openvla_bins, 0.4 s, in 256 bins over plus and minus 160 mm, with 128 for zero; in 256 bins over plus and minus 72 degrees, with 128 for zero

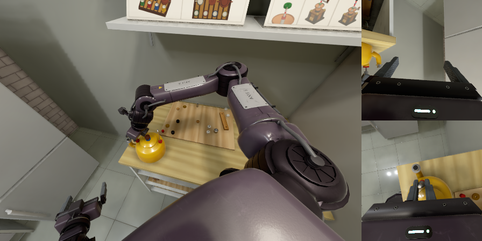R -230 80 614, -41 49 77, 34 -70 63, 14. L -381 294 492, -43 -26 87, -89 26 -36, 110. Base. Head -35 48. Camera 649, 0 -67 -74

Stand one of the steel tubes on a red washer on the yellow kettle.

128 135 136 128 128 128 56 128 128 128 128 128 128 255 128 128 128 128 128
